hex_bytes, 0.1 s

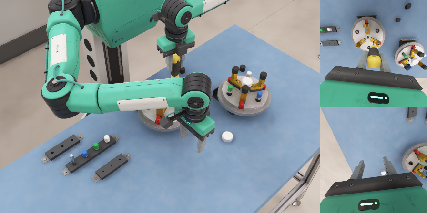R 88 893 660, 0 100 0, -66 0 75, 56. L 45 852 938, 0 100 1, 88 -1 48, 32. Base. Camera 1116, 0 75 66, 100 0 0

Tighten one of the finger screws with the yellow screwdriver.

8008008008008008007E88028038017FB80CA27FFC800800800
